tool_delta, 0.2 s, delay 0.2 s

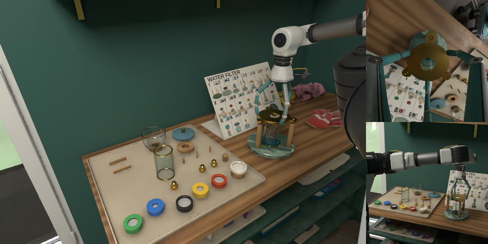R 348 424 820, 0 100 0, -84 0 -54, 113, tips 0 -58 199, 54 34 199, -57 35 199. Base. Camera 575, -3 47 88, 100 6 0

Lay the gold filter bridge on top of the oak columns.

R500501503500500500485t500523499i464483496m536481497 B500500500
